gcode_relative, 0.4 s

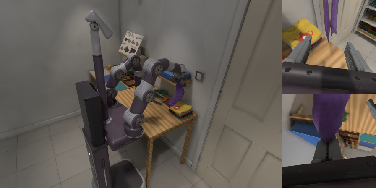R 560 -31 412, 48 55 -68, -87 18 -46, 7. L 470 23 216, 64 -65 -41, -75 -64 -18, 76. Base. Camera -328 -836 951, 48 72 -50, 84 -55 2

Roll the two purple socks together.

T1 G91 G1 X3.2 Y2.9 Z-2.7 A-0.3 B0.0 C3.6 S6.8
T2 G91 G1 X-0.5 Y-0.1 Z1.0 A-0.1 B0.7 C-1.1 S79.4
